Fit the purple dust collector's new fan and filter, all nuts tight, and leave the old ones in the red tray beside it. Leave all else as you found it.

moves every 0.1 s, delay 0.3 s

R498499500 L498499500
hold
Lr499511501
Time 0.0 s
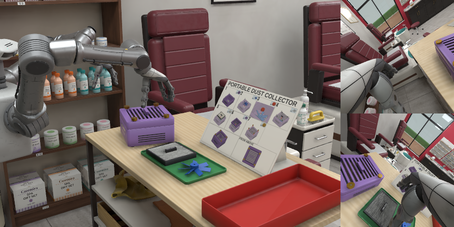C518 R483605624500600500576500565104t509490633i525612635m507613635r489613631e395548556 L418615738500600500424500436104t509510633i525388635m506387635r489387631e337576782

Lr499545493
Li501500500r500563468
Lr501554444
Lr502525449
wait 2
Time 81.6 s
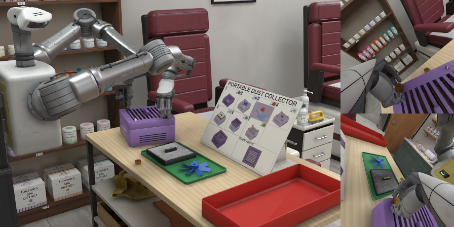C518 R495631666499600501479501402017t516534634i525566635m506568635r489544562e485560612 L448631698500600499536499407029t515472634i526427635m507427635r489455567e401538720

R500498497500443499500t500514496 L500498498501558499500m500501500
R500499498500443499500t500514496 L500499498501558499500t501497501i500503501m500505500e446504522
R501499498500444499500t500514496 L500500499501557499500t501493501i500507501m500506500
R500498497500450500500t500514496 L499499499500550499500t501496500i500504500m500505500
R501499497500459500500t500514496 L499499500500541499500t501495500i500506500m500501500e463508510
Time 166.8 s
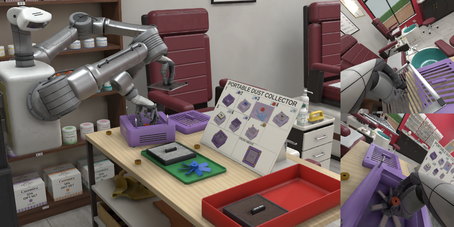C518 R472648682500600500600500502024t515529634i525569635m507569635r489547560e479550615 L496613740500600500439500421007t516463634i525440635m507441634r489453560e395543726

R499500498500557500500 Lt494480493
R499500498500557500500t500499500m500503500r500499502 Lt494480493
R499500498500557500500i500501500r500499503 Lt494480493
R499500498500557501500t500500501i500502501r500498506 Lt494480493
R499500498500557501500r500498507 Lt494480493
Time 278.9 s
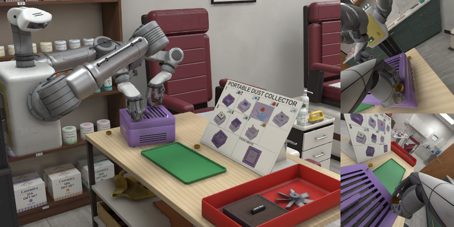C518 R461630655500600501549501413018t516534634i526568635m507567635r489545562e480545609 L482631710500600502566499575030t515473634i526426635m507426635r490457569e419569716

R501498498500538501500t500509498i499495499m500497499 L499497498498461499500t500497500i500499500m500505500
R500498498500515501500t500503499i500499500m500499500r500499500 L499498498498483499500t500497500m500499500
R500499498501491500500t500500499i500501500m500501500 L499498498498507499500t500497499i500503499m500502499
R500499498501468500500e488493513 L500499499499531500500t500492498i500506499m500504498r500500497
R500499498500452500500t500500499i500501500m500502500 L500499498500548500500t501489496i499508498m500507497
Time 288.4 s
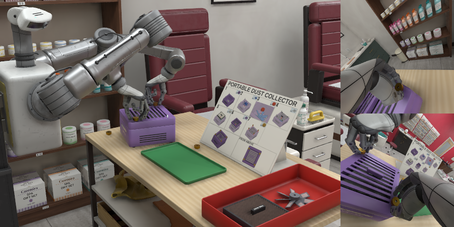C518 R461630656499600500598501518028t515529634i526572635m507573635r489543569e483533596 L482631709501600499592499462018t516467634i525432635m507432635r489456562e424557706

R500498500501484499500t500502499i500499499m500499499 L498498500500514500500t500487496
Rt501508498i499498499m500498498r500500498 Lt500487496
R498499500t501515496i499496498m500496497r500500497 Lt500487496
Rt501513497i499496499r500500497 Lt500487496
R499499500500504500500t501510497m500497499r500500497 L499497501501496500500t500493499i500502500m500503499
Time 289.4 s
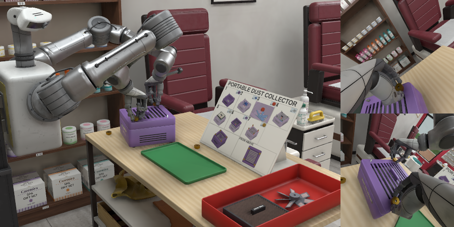C518 R461631655499600500569500572018t516533634i525568635m507567635r489544567e490532581 L481630709500600501554501416020t515468634i525433635m507432635r489453560e419547708

R498499500499557499500t501514496m500494498r500501497 L498501499499443500500t500503500i500497500m500497500
R499499500499557500500t501514496r500501498e486516532 L498501499499443500500i500498500
R499499500499557500500t501513497 L499500499500444499500r500500501
R499499500499557500500t501513497r500502499 L498499499500444499500i500499500m500499500r500502504
R499499499500557500500t500513496i499493498 L498499499499443500500i500498500m500499500r500501505e480515525
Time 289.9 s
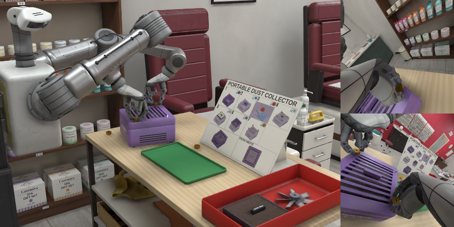C518 R461631655500600501599501489018t516534634i525568635m507567635r489545562e481535602 L481630709500600500600500492024t515470634i525430635m507430635r489453560e425562706

R499499499500556500500t500512496m499493497 L498500499499443500500m500499500r500501506
R499499499500557500500t500512496e510522501 L498500499499443499500t500497500i500502500m500504500r500502508
R499499499500557501500t500512496 L498499499499442498500t501496500i500505500m500505500
R499499499500552501500t500512496 L498498498498447498500i500505501m500505500
R499499498500544501500t500512497m500494498e515512486 L498498498498454499500t500497501i500500501m499500500
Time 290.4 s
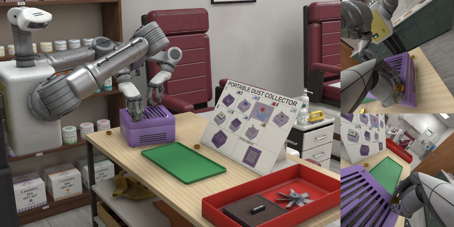C518 R461631656500600501540501408017t516535634i526568635m507568635r489547560e481545610 L482630710500600502557499582028t515472634i525427635m507427635r489454565e417570718

R499499498500526501500t500506498i499496499m500497499 L499498499498472499500t500498500i500497500
R499498498500503500500t500501500i500501500m500501500 L499498499499496499500t501497500
R499498498501478500500t500501500 L499499498500521499500i500505499m500503499
R499498499501458500500t500501500i500501500m500502500 L500500498500542499500t500493498i499508499m500505498r500500498
R500498499500446500500t500500499i500501500m500502500 L500499498500553500500t501488496i499510498m500508497r500500497e554512464
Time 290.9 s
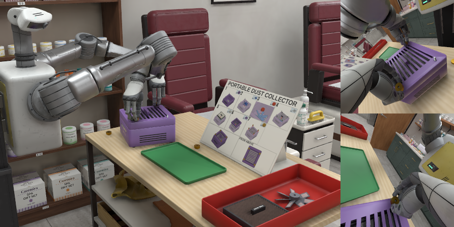C518 R461631656500600500459500409017t516534634i526568635m506566635r489547560e487552605 L481630710499600501477499597022t516467634i526429636m506430636r489457571e395567733

R500499498500442499500t500499499i500501500m500502500 L500499498500556501500t501487496m500508497r500500497
R500498498500442499500t499497500i500504500m500504500 L499499498501557501500t501488497r500500497
R499498498500442499500i500503500e491479498 L499499498502557501500t500489497r500500497
R499498499500442499500t499497500i500501500m500503500r500498504 L499498498502557501500t501488496r500500497
R500498499500442498500r500499505 L498498498502557501500t501488496r500499497
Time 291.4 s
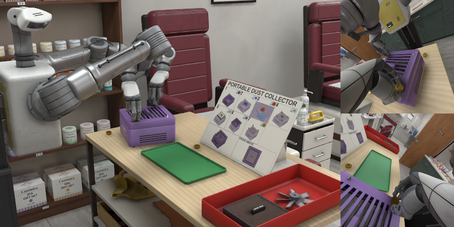C518 R461630656499600501529501404022t516532634i526571635m506569635r489547560e482547609 L481630710501600499547500588017t516464633i526432635m506431635r489457569e413570721

R500499499500442498500t500498500r500499506 L498499498502557501500t501488496r500499497
R499499500500442499500i499500500r500499506e511485472 L498498499502557500500t501487496m500505498r500499497e504470488
R499499500500442499500t500503500i499497500m501498500r500498506 L498498500501557500500t501487496r500499497
R499499499501442499500t501504500i500495500m501496500 L498498500501556501500t501487496
R500499499501446499500 L499498500501552501500t501487497i499505499r500499498
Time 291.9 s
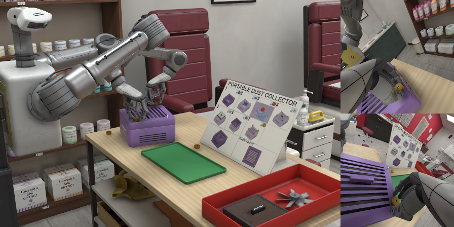C518 R461630655499600500597501477028t515529634i526573635m506573635r489546565e481536603 L482631709501600499600499503017t516466634i526433635m506432635r489456564e425564707

R500499499501454499500t500503500i500495500m500496500e521501457 L499498500501545500500t501487496r500498499
R499498500501472499500t500503500i500496500m500501500 L498498500500527500500t500493498i500502499m500502499r500499500
R499498500501496499500t500502500i499499500m500499500 L498498501500503500500t500501500i500500499m500501500r500501501
R499499500500520500500t500507498i499497499m500497499r500500498 L498498501500478499500m500499500
R499500501500541500500t500509497i499497498r500500497 L499498501500457499500i500499500
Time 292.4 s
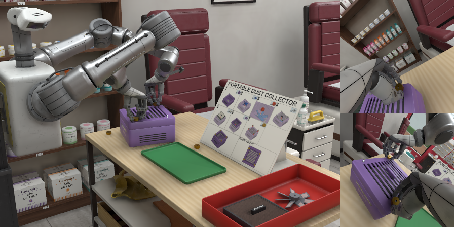C518 R461631655500600500574500568021t515532634i526568635m507569635r489544571e490533583 L482630709500600500558500419017t516466634i526433635m506433635r489454560e419548708

R499500501500553500500t500506498r500500497e479505546 L499499500499446500500t500500499m500498500
R499499500500556500500t500507498r500500497 L499500499499443500500i500498501m500498500
R499499500499556499500t500509498i499496499m499496499r500500497 L499500499500442500500t500502499i500496500m500496500
R499499500499557499500t500510497m499495498r500500497 L499499499500442500500
R499499500499557500500t500512497i499495499r500500497e491518526 L499500498499443500500i500497500r500500501
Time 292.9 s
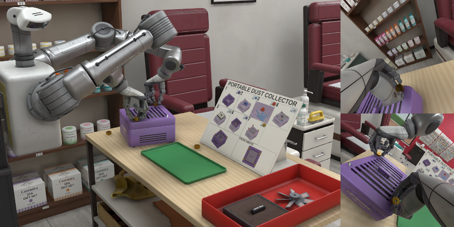C518 R461631655499600501595501530019t516533634i525567635m507569635r489544568e486534593 L481630709500600500587500452021t515469634i526432635m506431635r489455561e423555706

R499499499499556500500t500511497r500501497 L498500498499443499500t500501500i500498500r500501505
R499499499499556500500t500512497i499493498m500494498r500501497 L498500499499442499500t500501501m501499500r500501506e478514527
R499499499500556500500t500512497 L498499499499442500500i500499500r500501506
R499499498500556500500t500511497i499492498r500501498 L498499498499442500500t500499501i500503501m501503501r500501506
R499499498500556501500t500511497e514520493 L498499498499442499500t501496500m500504500
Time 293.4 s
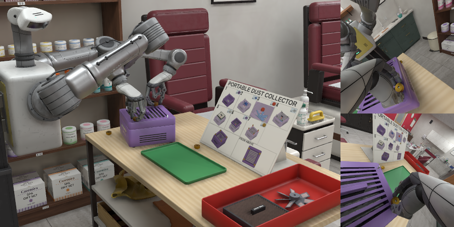C518 R461631655500600500574500433018t516534634i525567635m506569635r489544564e480541609 L482630709501600501586499551027t515471633i526428635m506427635r489455563e423569711

R499499499500552501500t500511497r500501499 L498498498498446498500t501495500i500505500m500505500
R499499498501545500500t500511496r500501499 L498497498497453498500t501495500i500502500m500501500
R499499498501527500500t500506498i499496499m500497499 L499497498498472499500
R499499498500503501500t500501500i499500500m500501500r500499500 L499497499498496499500t500499499i499502499m500502499
R499499499500478501500t500501500i500501500r500499501 L500498499499520499500t500493498i499505498m500505498r500499498
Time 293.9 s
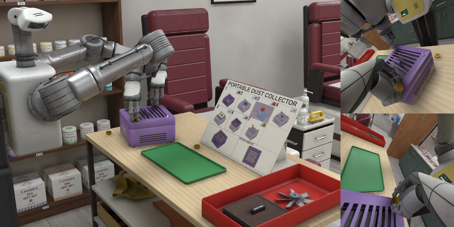C518 R461631656500600500480500402017t516534634i526567635m506568635r489546561e485551607 L481631710500600502501498600023t515469634i526430636m507430635r489457571e402568730

R499498499501457500500t500500499i500502500m500502500 L500499499499541500500t501488497i499508498m499507498r500500497e542512475
R499498498501446500500t500500499 L500499498500553501500t501487497i499509498m499507498r500500497
R499498498500442499500t500499500i500501500m500502500 L499499498501556501500t500489497r500500497
R499498499500441499500t499496500i500504499m500504500e486480505 L499499498501557501500t500489496i498510497r500500497
R499498499500442499500m500503500 L499499498501557501500t500489496r500500497
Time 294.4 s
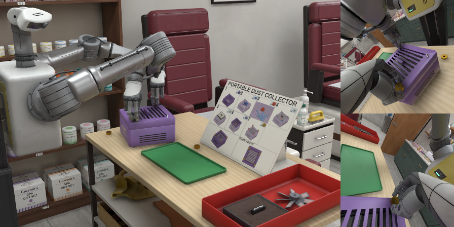C518 R461630656499600501487500401021t516532634i526569636m506569635r489545561e485551607 L481631710501600500508500600018t516466634i526431635m507431635r489456570e403569729

R500498499500442498500t500498500i500504500r500500501 L498499498502557501500t500488497r500499497
R500498499500442498500t500499500m500501500r500499505 L499499499502557501500t500488497i499508498r500499497
R499499500500442499500i499500501r500498507e506482479 L499499499502557501500t500487497r500499497e512476479
R499499500500442499500t500499501r500498507 L499498499502556500500t500487496m501504498r500499497
R499499500501442499500t500502501i499496500m501498501r500499506 L498498500502556500500t500487496
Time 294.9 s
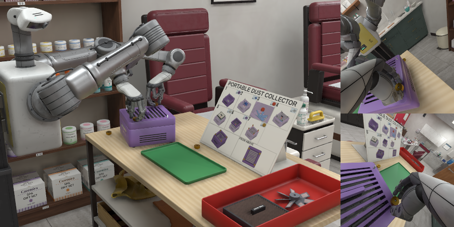C518 R461630655499600500579501439028t515529633i526573635m506572635r489545561e480541608 L481631709501600499590499543018t516466634i525432635m506433635r489456565e423569711

R500499500501442499500t501506501i500494500m501496501 L499499500501556501500t500487496r500499498
R500499499501446499500t501505500i500494499e522498454 L499498500501552501500t500487496r500499499
R500499499501453499500t501505500i500494500m500494500 L499498500501545500500t500486496r500499499
R499499500501467499500t500502499i500498499m500498499 L499499501500531500500t500487496
R500499500501484499500t501508498i499497499m500497498r500501498 L499499501500514500500t500486496
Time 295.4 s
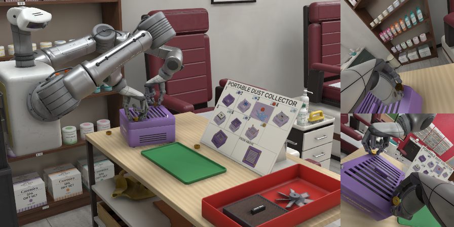C518 R461631655499600500592501538025t515530635i525571636m507571636r489543571e487535592 L481631709501600500582499443018t516467634i525433635m507433635r489455561e423553706

Rt501514496i499495498m499495497r500500497 Lt500486496
R499499500500499500500t501513496r500500497 Lt500486496
Rt501514496i499494498r500500497 Lt500487496
R500498500t501514496i499493498m500494498r500500497 Lt499487496
Rt501513496r500500497 Lt499486496
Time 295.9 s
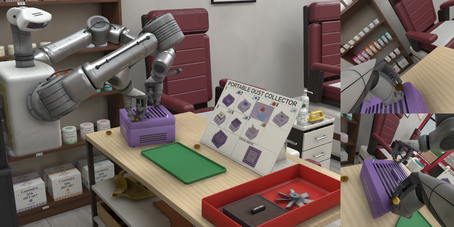C518 R461631655500600500564500577019t516533634i525567635m507568635r489544570e492535579 L481631709500600500547500412018t516467634i525433635m507434635r489454560e418546709

Rt501514496r500500497 L499499500500500500500t499486496m500503499
Rt501514496r500501497 Lt499486496
Rt501514496r500501497 Lt499486496
Rt501514496r500501497 Lt499486496
R500499500500503500500t501514496r500501498 L499499500500496500500t499491498i500504499m500502499
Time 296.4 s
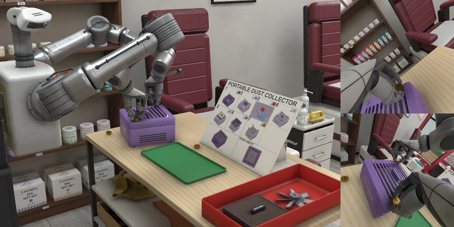C518 R461631655500600500564500577018t516534634i525567635m507568635r489543565e492535578 L481631709500600500546500411018t516467634i525433635m507434634r489454560e418546709

R500499500500510500500t500514496 L499498500500488500500t500499500i500501500m500501500
R500499500500522500500t500514496r500502499 L499498500500476499500t500501500i500499500m500499500
R500499500500538499500t500514496 L499498501500459499500
R500499500500551499500t500514496e479502546 L499499500499447500500t500500499i500498500m500499500
R499499500499556499500t500514496m500495498 L499500499499443500500i500498500m500499500e518530490
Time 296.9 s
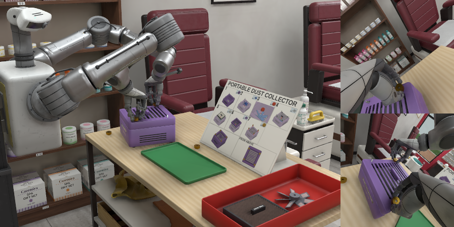C518 R461631655499600500569500573018t516533634i525566635m507568635r489545561e492535580 L481630709500600501552501415019t515468634i526433636m507433635r489454560e418547708

R499499500499556500500t500514496 L500500498499442500500t500503500i500496500m500496500
R499499499499557500500t500514496 L500498498500442500500t499503500i500496500m500496500
R499499499499557500500t500514496i499495498e490518527 L499499498500442500500
R499499499499556500500t500514496 L498499498499442499500t500501500i500498500r500501502
R499499498500556500500t500514496e493511515 L498499498499442499500t500499500
